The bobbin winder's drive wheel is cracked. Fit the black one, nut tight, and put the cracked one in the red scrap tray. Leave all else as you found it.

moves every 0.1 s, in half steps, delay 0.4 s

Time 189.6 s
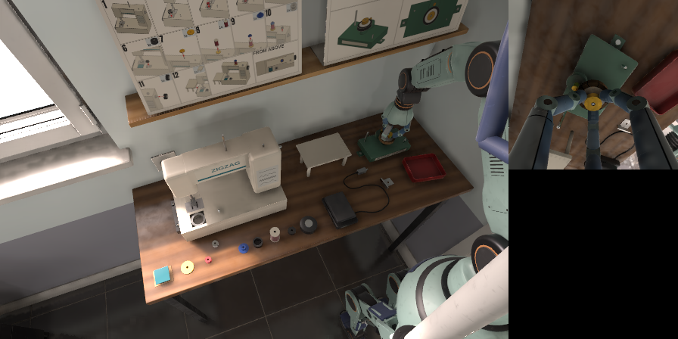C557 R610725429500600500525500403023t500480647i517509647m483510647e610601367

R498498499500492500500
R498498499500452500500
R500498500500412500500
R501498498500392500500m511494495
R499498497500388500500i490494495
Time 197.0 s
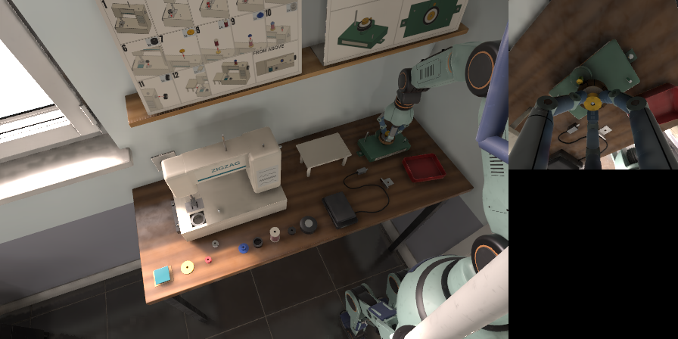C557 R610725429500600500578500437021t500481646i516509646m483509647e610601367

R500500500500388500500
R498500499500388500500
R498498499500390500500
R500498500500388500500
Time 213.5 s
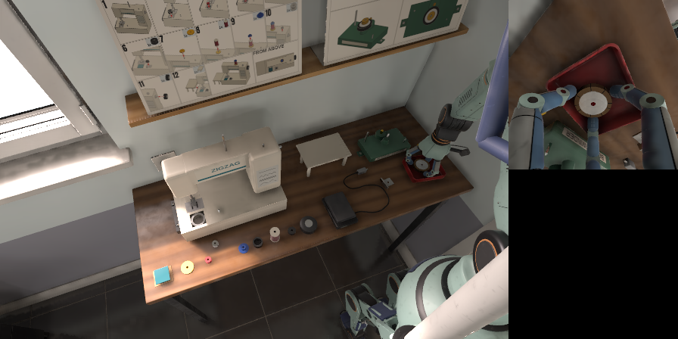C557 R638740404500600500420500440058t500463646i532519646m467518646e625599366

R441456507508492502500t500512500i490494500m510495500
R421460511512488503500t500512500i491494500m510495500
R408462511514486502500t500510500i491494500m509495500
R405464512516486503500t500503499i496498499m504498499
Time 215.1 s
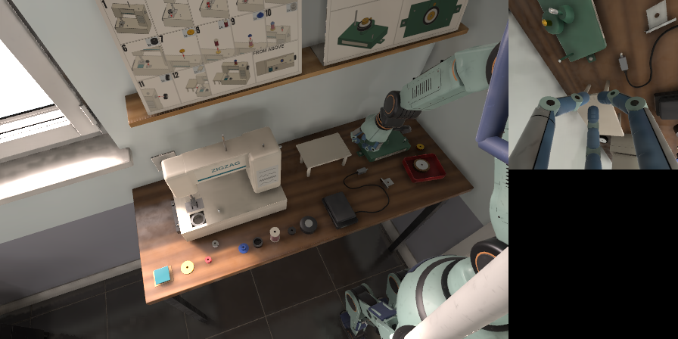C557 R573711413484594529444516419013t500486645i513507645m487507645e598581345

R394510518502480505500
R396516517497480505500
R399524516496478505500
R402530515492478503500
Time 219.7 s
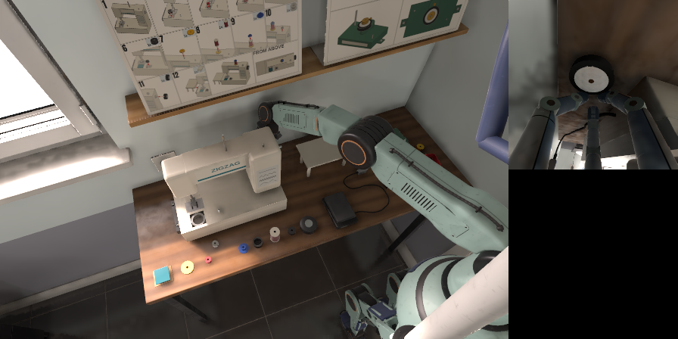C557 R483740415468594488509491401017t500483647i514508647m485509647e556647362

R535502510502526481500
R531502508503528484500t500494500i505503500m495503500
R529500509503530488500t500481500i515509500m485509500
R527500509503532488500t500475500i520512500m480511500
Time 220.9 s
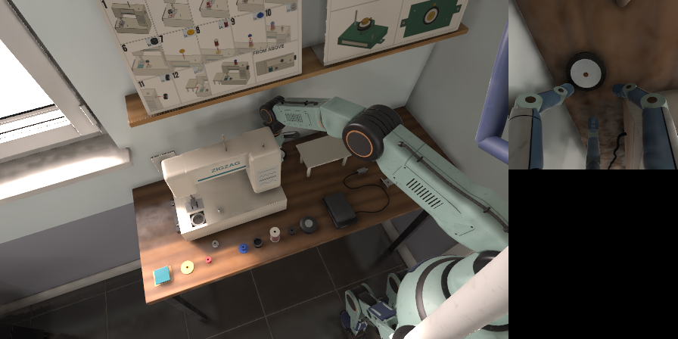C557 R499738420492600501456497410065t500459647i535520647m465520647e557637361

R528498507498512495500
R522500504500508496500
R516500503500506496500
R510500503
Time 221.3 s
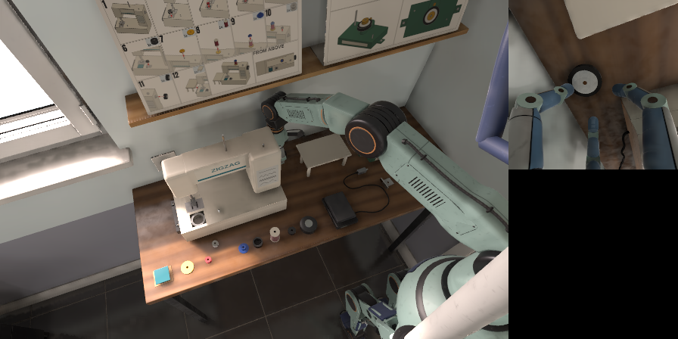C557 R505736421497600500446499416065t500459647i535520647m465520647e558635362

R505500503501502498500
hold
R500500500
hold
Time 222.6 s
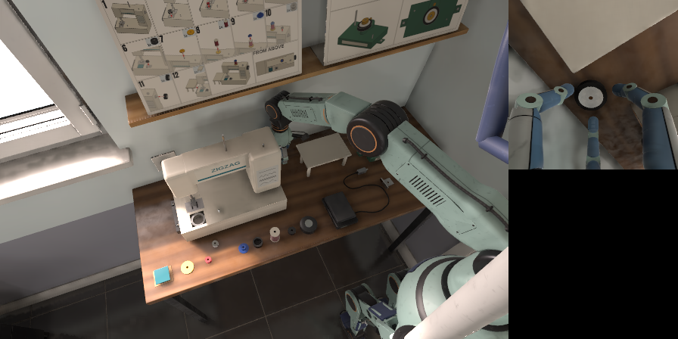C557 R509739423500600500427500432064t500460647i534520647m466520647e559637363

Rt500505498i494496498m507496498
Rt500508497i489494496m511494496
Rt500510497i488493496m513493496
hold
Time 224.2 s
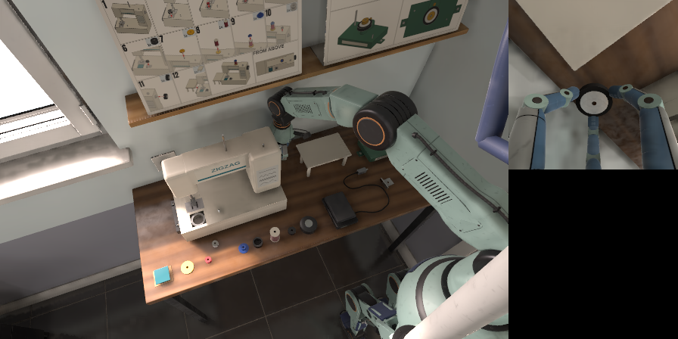C557 R510729422496600507425502434050t500468646i530517646m472517647e562621360

R545466486517498510500
R557472483515500510500
R569476482514500507500i487494497
R583482484510500503500
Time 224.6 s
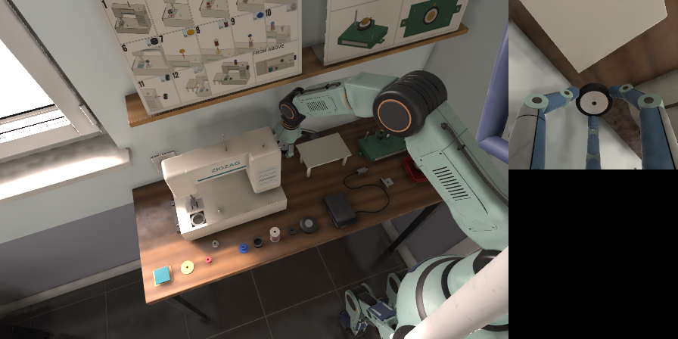C557 R514721420488597520426505433050t500468646i530517646m472517647e568605354

R597486487504500500500
R604490492502502496500
R606494498499502493500
R603500503495502491500
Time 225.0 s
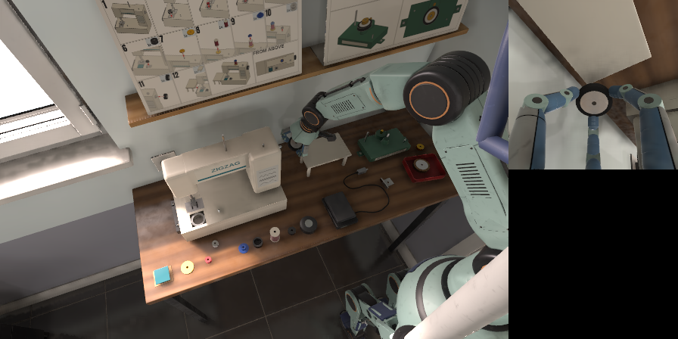C557 R527715416481593531426508433050t500468646i530517647m472517647e578592349

R603502507495502491500
R603502512495502493500
R602504514495502493500
R604506519493502492500
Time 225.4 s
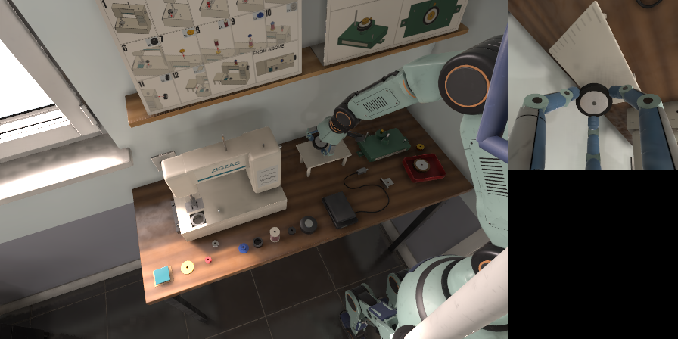C557 R550713415484593532426510434050t500468646i530517647m471517647e589586348

R604506523490502493500
R602506529486502493500
R600508532481500493500
R591508533477500493500
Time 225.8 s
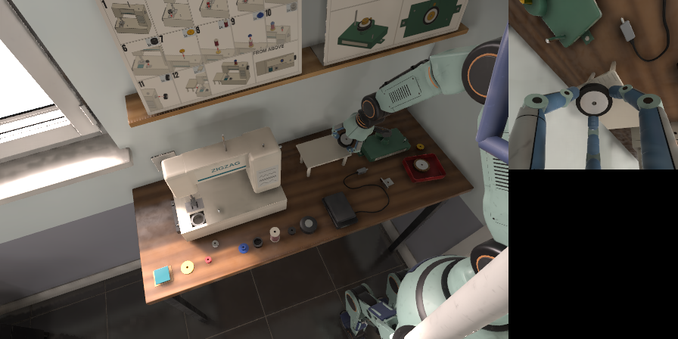C557 R572714417489595529425511435050t500468646i530518647m471517647e597585350

R582506533475502492500
R568508528478502491500
R556510522482502491500
R536514513487500494500
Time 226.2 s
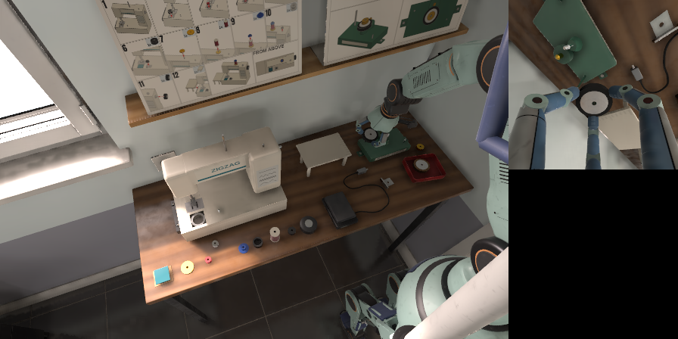C557 R594715423493598517425507434050t500468646i530517647m471517647e606589356

R517520506493500497500
R505518503
R501512503501500498500
hold
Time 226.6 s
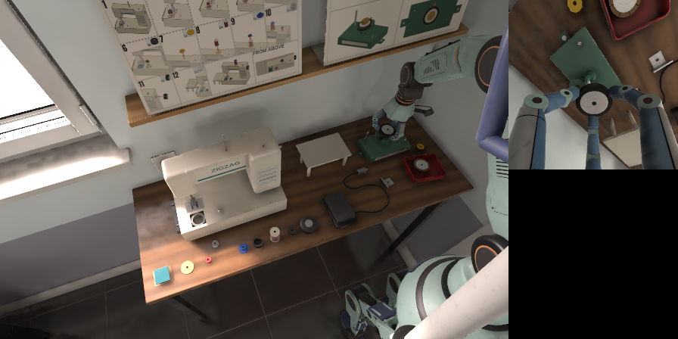C557 R608717429499600502425500434050t500468646i530518647m471516647e610597364

hold
R501500498
hold
hold
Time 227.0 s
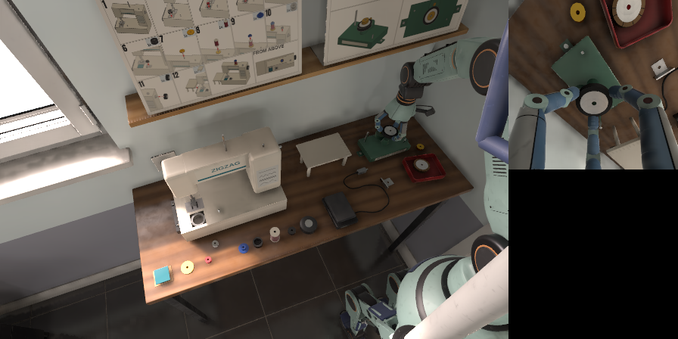C557 R609721429500600500425500434050t500468646i530518647m471517647e610599365

hold
R499504502
R500508504
R501510503t500508498i487494496m513494496
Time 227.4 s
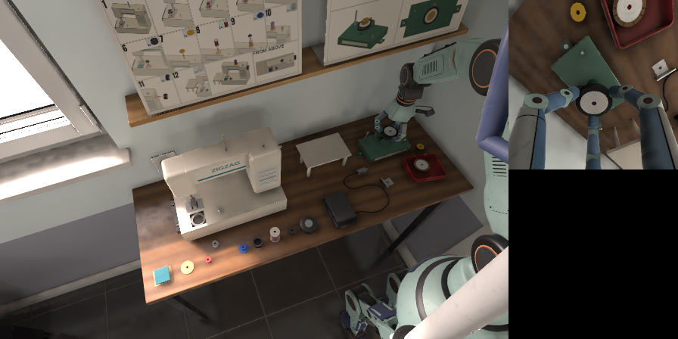C557 R610721429500600500425500434050t500468646i530518647m471517647e610599365

R500510500
hold
hold
hold
R500510500
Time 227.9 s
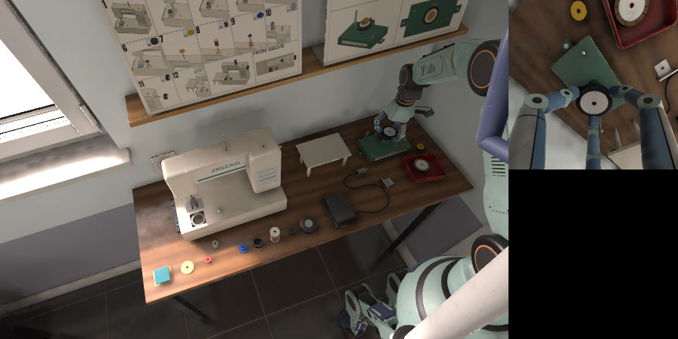C557 R610723430500600500425500434050t500468646i530518647m471517647e610600366

R500520500
R500524500
R500522500
R500518500
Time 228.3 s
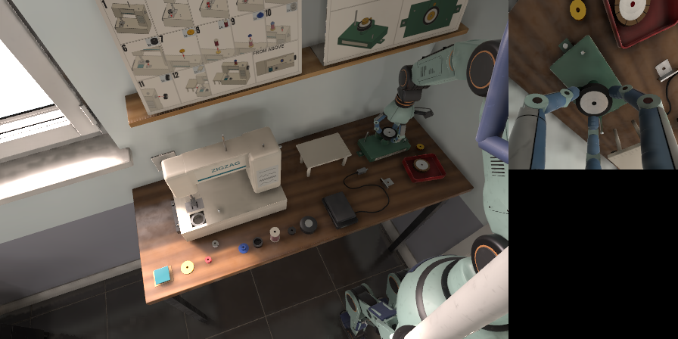C557 R610724429500600500425500434050t500468646i530518647m471517647e610601367

R500514500
hold
hold
hold
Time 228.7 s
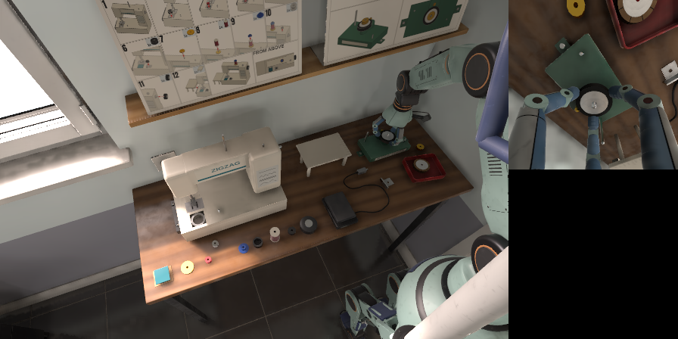C557 R610729429500600500425500434050t500468646i530518647m471517647e610603369

Rt500506498i490495497m510496497
Rt500502499i497498499m503499499
Rt500499500i501501500m499501500
Rt500497500i503502500m497502500
Rt500495500i504503500m496502500
Rt500494500i504502500m496502500
Rt500496500i502500500
hold
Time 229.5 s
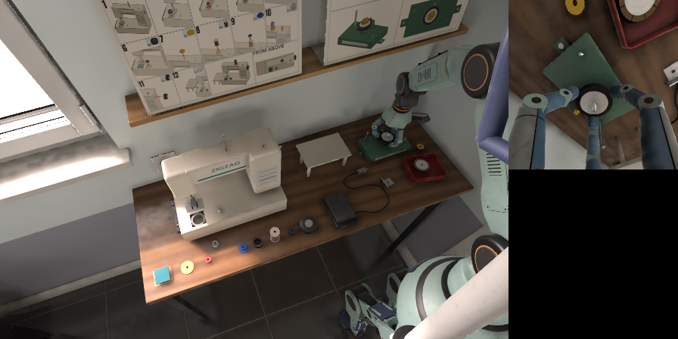C557 R610729429500600500425500434054t500466646i531518647m470518647e610604369

Ri499499500
Ri499500500
R500494500
R502478501
R504462500500502500500
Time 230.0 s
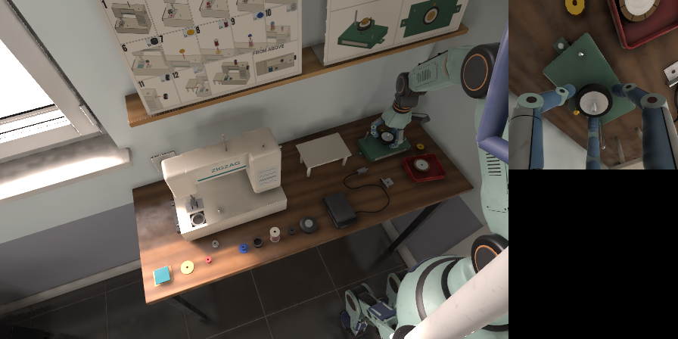C557 R610729429500600500425500434062t500461646i534519647m466520647e610604369

R512460497500512500500
R527468495500526500500t500506500i495497500m505497500
R552492494500548500500t500512500i489494500m511494500
R573514491499568502500t500512500i489494500
R585534490499578502500t500502500i496497499m504498499
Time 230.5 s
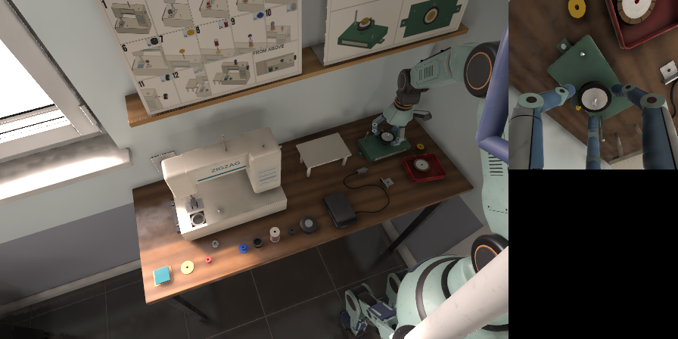C557 R610724429500600500424500435062t500461646i534520647m466520647e611600366

R587544489500580500500t500506498i492495497m508495497
R583548489501576498500t500502499i498498499m502499499
R576546490501568498500t500506499i494497499m506497499
R560538491500554500500t500506499i492496498m507496498
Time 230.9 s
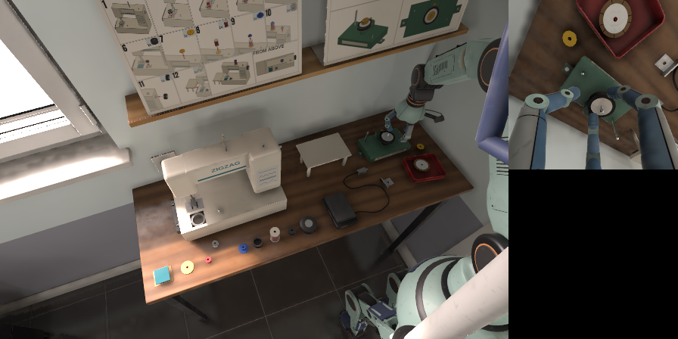C557 R622723428499600500404499470041t500472646i524514647m475515647e618600367

R538524494500536500500t500497501i502501501m498501501
R519512498500518500500t500497502m497502502
hold
Rm498501501
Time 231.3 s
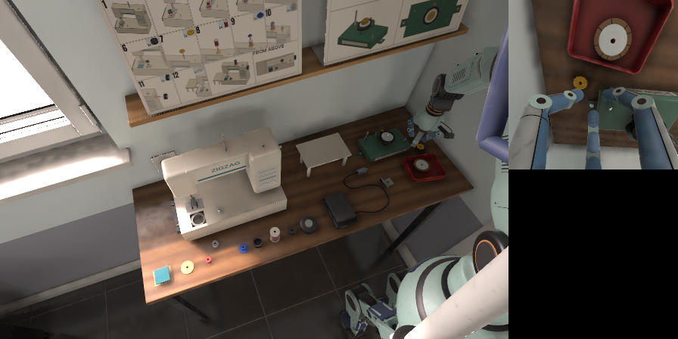C557 R640733426500600500403500524031t500476645i520511645m480512645e627606370

R500500500
hold
hold
hold
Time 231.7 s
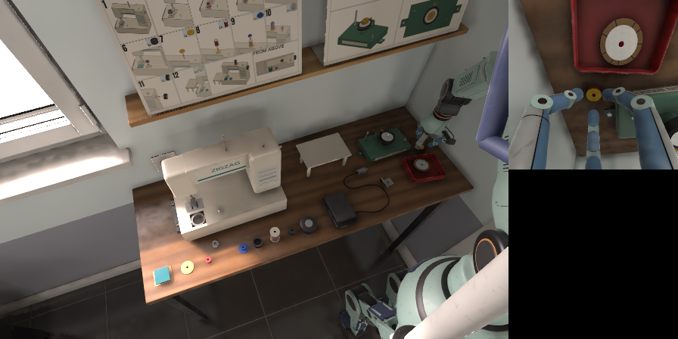C557 R643736425499600500406499535035t500474647i522513646m478513647e628607370

R498514499500494500500
R498526499500488500500t500506499i496498500m505497500
R497530501498490499500i491495500m509495500
R499524502t500506500m504497500
R500514500500498500500t500504500i496498500m505497500
Rt500501500m502499499
Rt500503498i496497497m506496497
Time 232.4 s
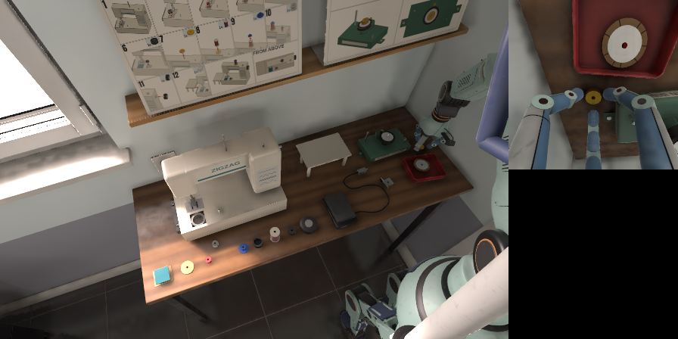C557 R643739425500600500405500530031t500477647i521512646m480512647e628610372

Rt500506497i491494495m510494495
Ri493495496m508495496
Ri494496497
R500498500
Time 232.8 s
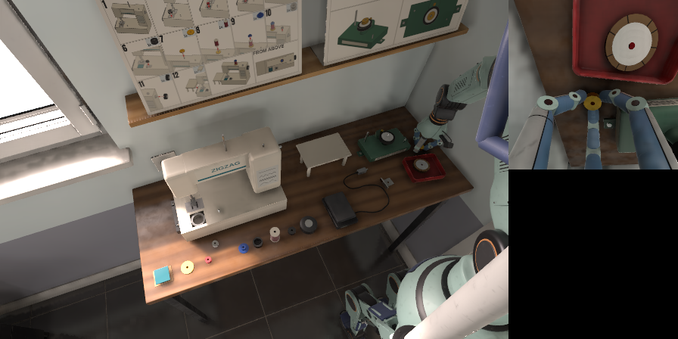C557 R643742425500600500404500529023t500480647i516510647m484510647e628611373

R496480500501494498500
R488460501501482498500
R468448502500456500500
R448444506499428502500
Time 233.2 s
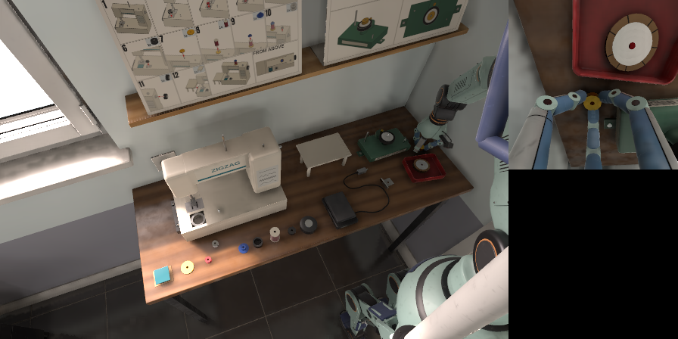C557 R643742425500600500404500529021t500480646i516509646m485509646e628611373

R438448510500412500500
R434456508500406500500t500507497i492495496m508495496
R432460507500404500500t500508497i491494496m509494496
R432462507500402500500t500508496m510493495
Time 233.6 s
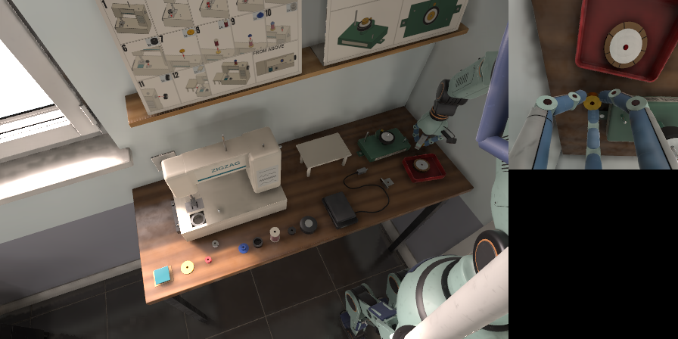C557 R638733426500600500400500506021t500480646i516509646m485509646e624604369

R436464509500406500500
R438468508500412500500
R448480506500428500500m509494495
R462492504497446501500
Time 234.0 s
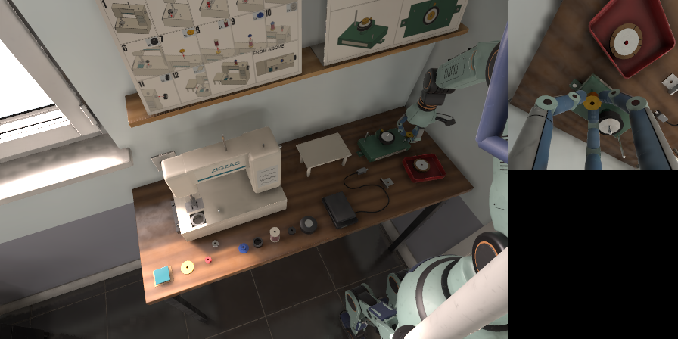C557 R624723427500600500421500439021t500480646i515509646m485509646e616598366

R478508505499464502500
R488520503500482500500
R496516500500494500500t500507497i493495496m507494496
Rt500506498i494496497m505495497
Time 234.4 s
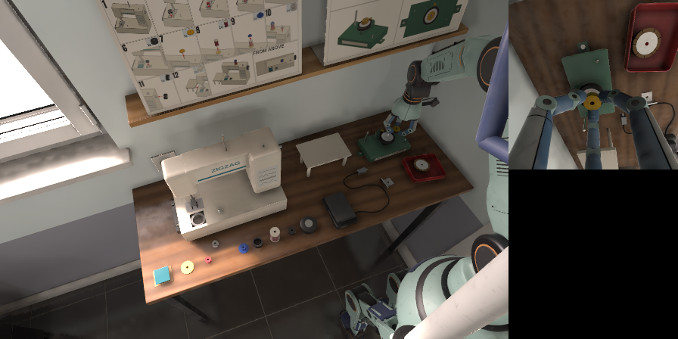C557 R612718429500600500469500405020t500480646i516509646m485509646e611597364

hold
hold
Ri495496497m506496497
hold
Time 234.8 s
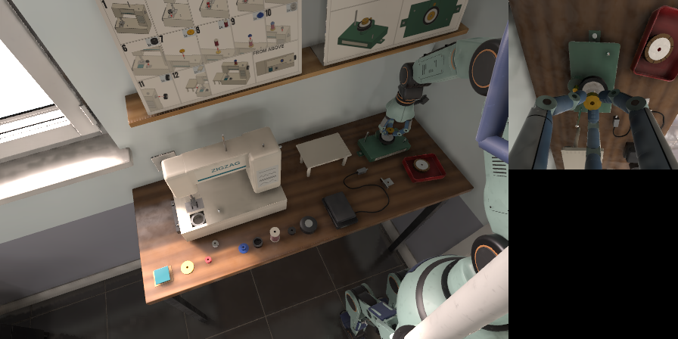C557 R609721429500600500481500402021t500480646i516509646m485509646e610599365

hold
R501504498
R500510496
R499512497
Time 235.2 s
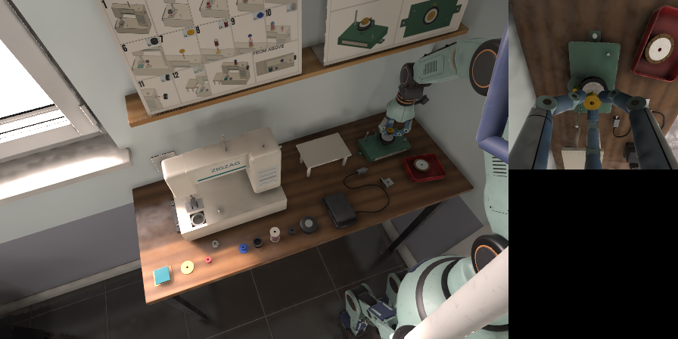C557 R609721429500600500481500402021t500480646i516509646m485509646e610599365

R500510500
R500506500
R500502500
hold
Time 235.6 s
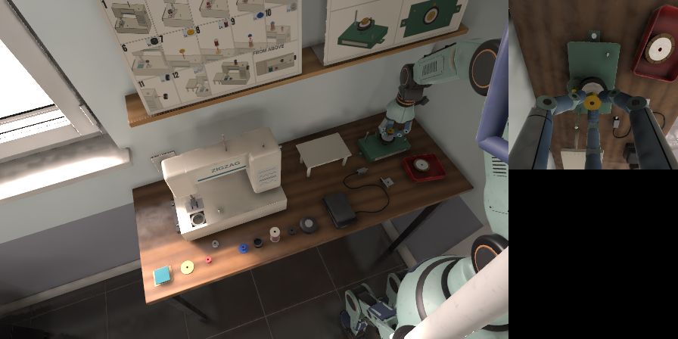C557 R610722429500600500481500402021t500480646i516509646m485509646e610599366

hold
R500508500
R502516501
R502512501
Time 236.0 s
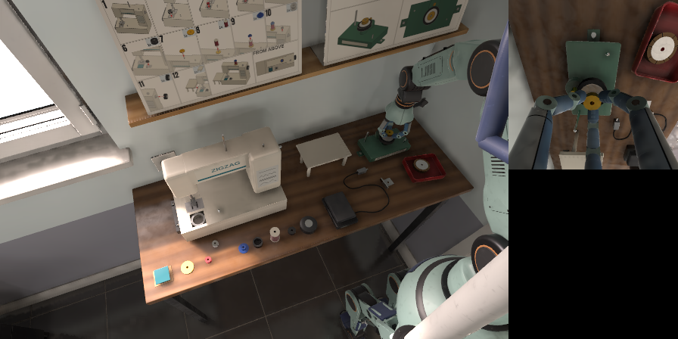C557 R609723429500600500481500402021t500480646i516509646m485509646e610600366

hold
R501504498t500507497i494495497m507494496
Rt500508497i493494497m508493496
Rt500509496i492493496m509493495
hold
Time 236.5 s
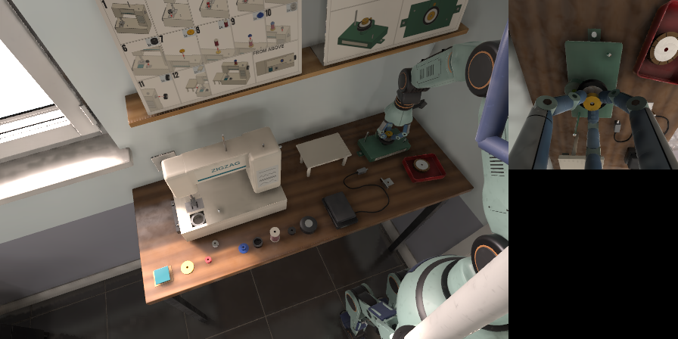C557 R609725429500600500481500402021t500480646i516509646m484509646e610601367

R501504498500506500500
R501504498500544500500
R502504501500584500500
R502504501500602500500
R503502499500604500500
R503502499497606501500
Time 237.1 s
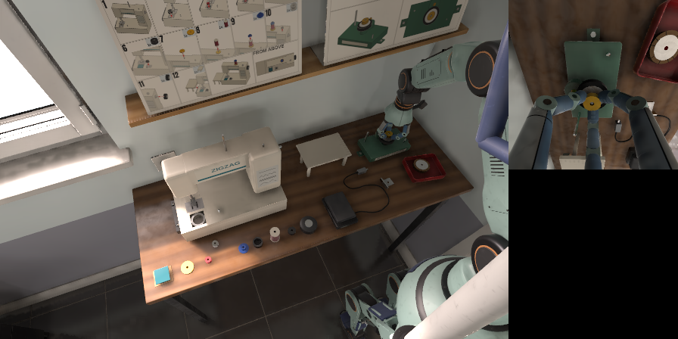C557 R609725429500600500468500405020t500480646i515508646m485509646e610601367

R503504499497606501500
R503504499500608500500
R503502499500608500500
R504502497500606500500i492494496m508491495
